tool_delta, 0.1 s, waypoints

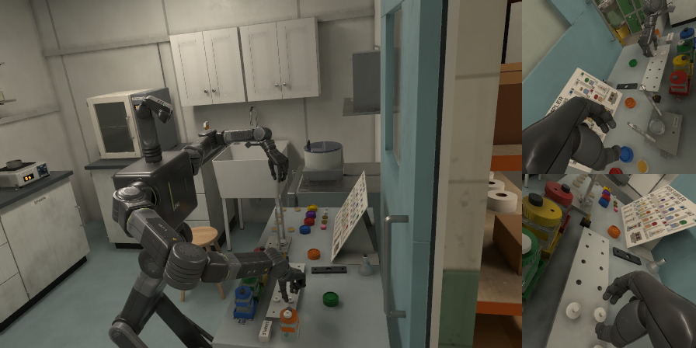R 18 817 1079, 0 100 0, 55 0 84, 38, tips 15 20 124, 24 72 126, 6 74 125, -10 40 66, -21 39 59. L 19 565 1594, 0 100 0, -60 0 80, 27, tips 15 -26 125, 24 -67 125, 6 -68 125, -10 -40 66, -21 -39 60. Base. Camera 867, -3 32 95, 99 10 0

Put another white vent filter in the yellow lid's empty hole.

R501499516500500500492t500504500i500494500m500495500r500500500l500500500 L500500500500500499501t500500500m500500500r500500500l499500499 B500501500
